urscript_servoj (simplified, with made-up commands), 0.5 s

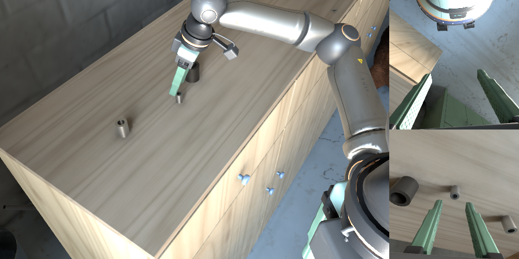R joints 28 109 -11 87 -81 90 -158, 356 -602 55, 29 -18 -94, 50 86 -1, 40. L joints 153 -2 -96 56 150 -115 70, 283 -30 254, 0 0 -100, 0 100 0, 80. Torso joints 358. Camera 417 49 596, -10 -67 -73, -98 18 -3
right: servoj([0.4845, 1.9058, -0.1967, 1.5225, -1.4180, 1.5646, -2.7540])
right: rq_move(128)
left: servoj([2.6681, -0.0378, -1.6768, 0.9835, 2.6218, -2.0093, 1.2138])
left: rq_move(0)
set_torso([0.358])

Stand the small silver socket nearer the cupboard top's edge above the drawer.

right: servoj([0.6175, 1.8992, -0.4030, 1.6022, -1.4373, 1.4799, -2.7262])
